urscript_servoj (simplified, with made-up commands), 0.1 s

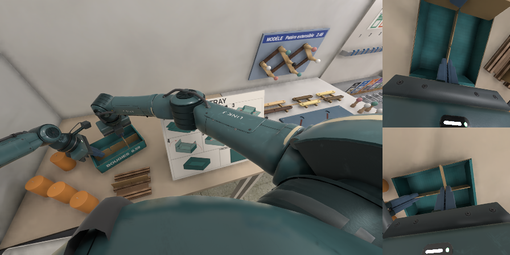R joints 76 -10 -93 37 -108 65 37, 616 58 932, 28 7 -96, 24 -97 0, 1. L joints 77 30 -104 61 110 -52 125, 583 162 888, 10 -38 -92, -97 -24 0, 1. Torso joints 490. Base. Head -28 47. Camera 100 -37 1418, 61 -32 -73, -46 -89 0
right: servoj([1.3288, -0.1661, -1.6166, 0.6401, -1.8894, 1.1376, 0.6411])
right: rq_move(253)
left: servoj([1.3447, 0.5303, -1.8146, 1.0624, 1.9254, -0.8990, 2.1797])
left: rq_move(253)
set_torso([0.490])
set_base([0.000, 0.000, 0.0000])
set_head([-0.4812, 0.8188])

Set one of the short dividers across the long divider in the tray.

right: servoj([1.3093, -0.1854, -1.6207, 0.5952, -1.8915, 1.1143, 0.6207])
right: rq_move(255)
left: servoj([1.3410, 0.5293, -1.8133, 1.0580, 1.9273, -0.8982, 2.1747])
left: rq_move(255)
set_base([0.000, 0.000, 0.0001])
